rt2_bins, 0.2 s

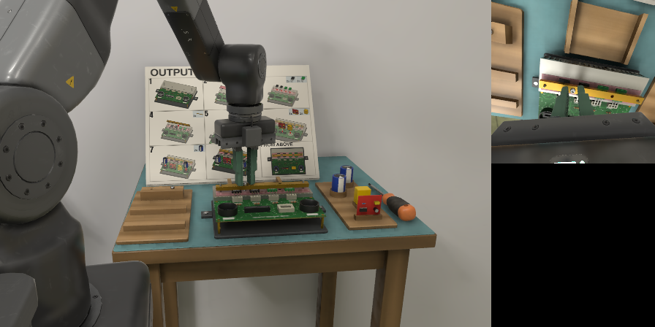R 451 -313 69, 0 0 -100, 19 -98 0, 15. Base. Camera -345 -162 360, 94 -18 -30, -19 -98 0

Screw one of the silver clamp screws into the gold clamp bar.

0 128 128 128 128 128 128 255 128 128 128
